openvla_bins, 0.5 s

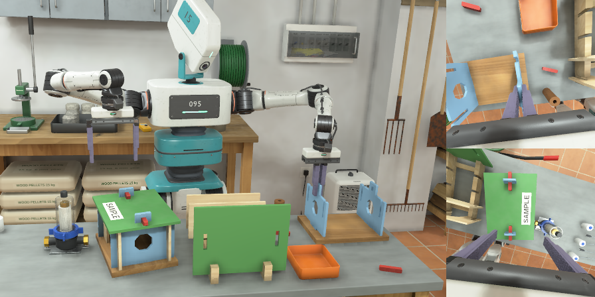R -357 30 1570, -4 96 28, -96 5 -29, 128. L 347 161 1765, -4 96 28, -98 1 -18, 9. Base. Camera 1592, 4 -96 -28

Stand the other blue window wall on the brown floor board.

128 128 128 128 128 128 255 128 130 129 129 128 127 0 128 128 128
